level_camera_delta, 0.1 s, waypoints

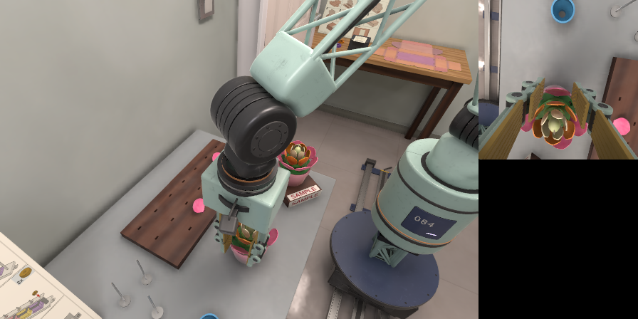R 14 529 285, -2 100 2, -88 -3 47, 52. Camera 636, 2 68 73, 100 -3 0

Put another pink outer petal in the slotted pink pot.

R497471495500500500500
